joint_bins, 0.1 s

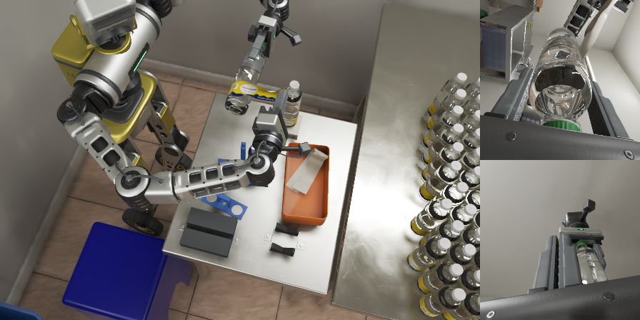R joints 103 32 -90 62 0 66 -4, 542 -28 443, -9 100 -2, 28 0 -96, 1. L joints 97 63 -90 108 0 44 6, 423 81 379, 1 -100 0, 0 0 100, 57. Torso joints 480. Base. Camera 678 -643 1393, -16 40 -90, 93 37 0

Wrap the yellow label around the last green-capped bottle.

127 130 127 132 129 124 133 0 128 128 128 128 128 128 128 110 128 128 128 128
